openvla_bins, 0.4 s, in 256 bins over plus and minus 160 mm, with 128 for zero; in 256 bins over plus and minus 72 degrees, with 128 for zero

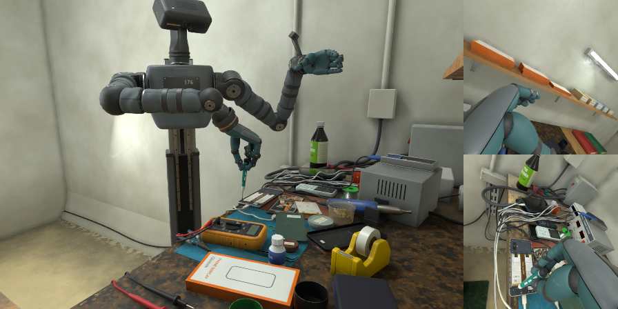R 39 32 875, 2 96 28, 91 -13 40, 2, tips 15 37 124, 25 55 126, 7 53 125, -10 41 60, -21 40 55. L 249 -271 885, -39 43 -81, -86 13 49, 96, tips 15 12 123, 21 -106 124, 4 -106 125, -13 -107 122, -28 -104 102. Camera 342, -1 -98 -22

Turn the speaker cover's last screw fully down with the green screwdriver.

127 129 126 128 177 139 0 128 129 127 128 128 128 128 128 128 128 128 128 128 128 128 128 128 128 128 128 128 255 128 128 128 128 128 128 128 128 128 128 128 128 128 128 128
